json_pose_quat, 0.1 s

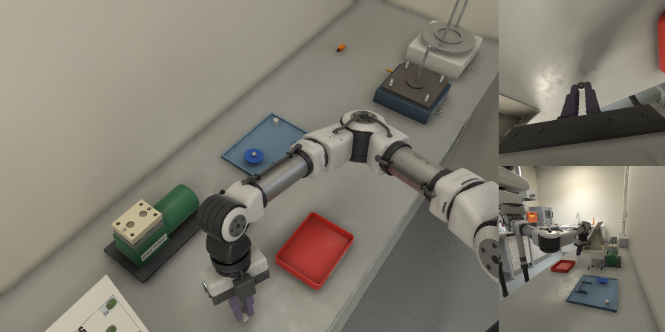R 580 223 35, -30 14 -95, -43 -90 1, 12. Base. Camera 379 533 866, 36 -55 -75, -82 -57 3
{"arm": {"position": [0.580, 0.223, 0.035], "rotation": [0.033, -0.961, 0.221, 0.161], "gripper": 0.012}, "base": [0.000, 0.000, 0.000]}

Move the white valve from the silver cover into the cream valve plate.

{"arm": {"position": [0.574, 0.225, 0.037], "rotation": [-0.016, -0.973, 0.224, -0.052], "gripper": 0.000}}
